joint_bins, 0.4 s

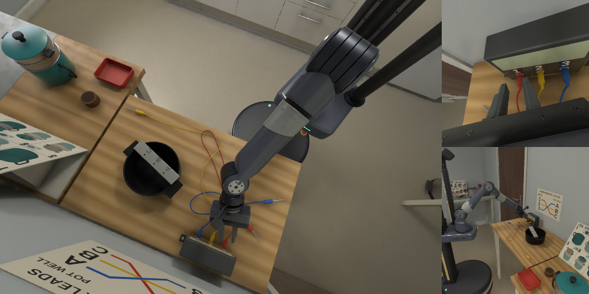R joints 1 53 72 61 33 104, 713 98 82, 54 47 -70, 52 -84 -16, 26. Torso joints 498. Base. Camera 696 -11 751, -27 -14 -95, -67 74 7

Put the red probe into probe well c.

145 121 126 106 194 53 60 128 128 128 128
